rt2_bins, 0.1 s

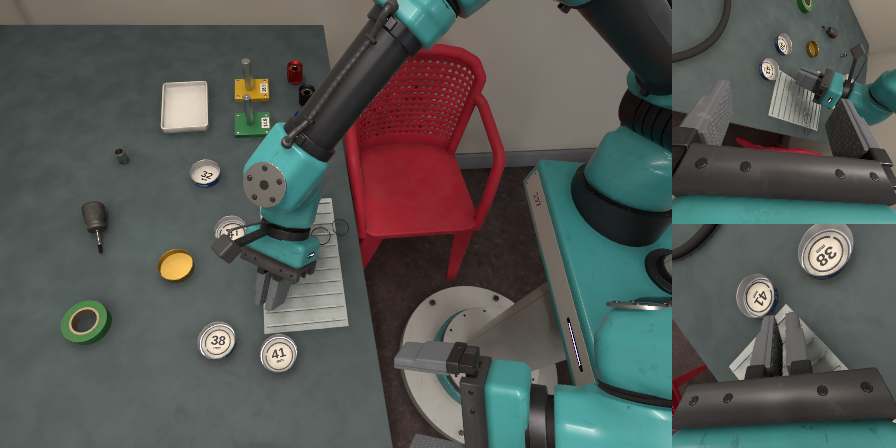R 656 96 58, 15 67 -73, 87 -45 -23, 8. L 486 249 201, 84 -18 -51, 20 -77 60, 94. Camera 601 294 631, -6 -50 -87, -100 -3 8

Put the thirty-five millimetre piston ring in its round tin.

0 114 116 128 126 121 134 231 128 128 128 128 128 128 0
